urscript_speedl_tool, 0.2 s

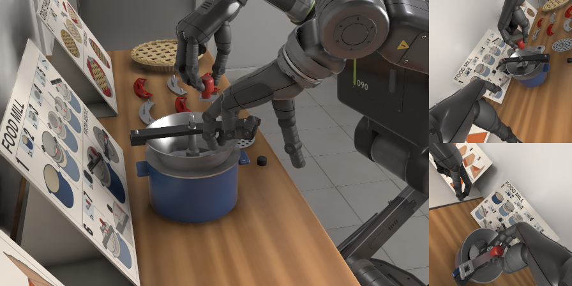R -15 322 795, 0 100 0, -85 0 -53, 17, tips 15 30 125, 24 62 125, 6 61 125, -10 43 56, -22 42 51. L 55 334 584, 0 100 0, 88 0 -47, 96, tips 15 12 123, 23 -102 125, 6 -106 125, -10 -40 66, -21 -40 60. Base. Camera 556, 0 49 87, 100 0 0

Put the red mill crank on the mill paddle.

speedl(in_tool([-0.050, 0.163, 0.010, -0.04, -0.01, -0.70]), a=5) # right
rq_move(250) # right
set_thumb([0.000, 0.000, 0.000]) # right
set_index([0.000, 0.000, 0.000]) # right
set_middle([0.000, 0.000, 0.000]) # right
set_ring([0.000, 0.000, 0.000]) # right
set_little([0.000, 0.000, 0.000]) # right
speedl(in_tool([0.000, 0.000, 0.000, 0.00, 0.00, 0.00]), a=5) # left
rq_move(0) # left
set_thumb([0.000, 0.000, 0.000]) # left
set_index([0.000, 0.000, 0.000]) # left
set_middle([0.000, 0.000, 0.000]) # left
set_ring([0.000, 0.000, 0.000]) # left
set_little([0.000, 0.000, 0.000]) # left
set_base([0.000, 0.000, 0.00])
